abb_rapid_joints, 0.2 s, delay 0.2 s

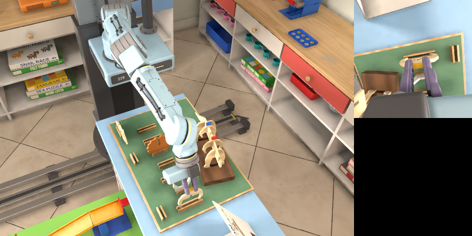R joints 13 70 31 46 -50 51 -1, 848 -40 110, 45 0 -89, 1 -100 0, 16. Torso joints 519. Camera 1331 -326 1021, -61 29 -73, 43 90 0
MoveAbsJ [13.5,69.9,30.7,45.6,-49.8,51.2,-1.5], vmax, fine, tool0;
g_MoveTo 15.5;
Set_torso [519.4];

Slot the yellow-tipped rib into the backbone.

MoveAbsJ [13.6,61.8,32.3,50.0,-51.9,56.6,1.2], vmax, fine, tool0;
g_MoveTo 0.0;
Set_torso [517.7];
